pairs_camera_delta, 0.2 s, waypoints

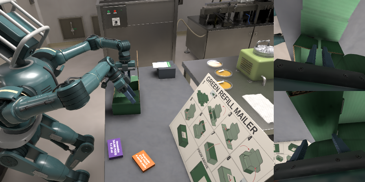R -19 33 967, 59 75 31, -1 -37 93, 72. L -59 -55 1147, 7 92 39, 100 -6 -3, 17. Base. Camera 648, -5 -83 -55

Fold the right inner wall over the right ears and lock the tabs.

R: position x=+2 y=+6 z=-4 rotation rx=+3.1 ry=-0.4 rz=+0.3 | L: position x=+3 y=+14 z=+12 rotation rx=+0.9 ry=-0.6 rz=+0.6 grip=+5
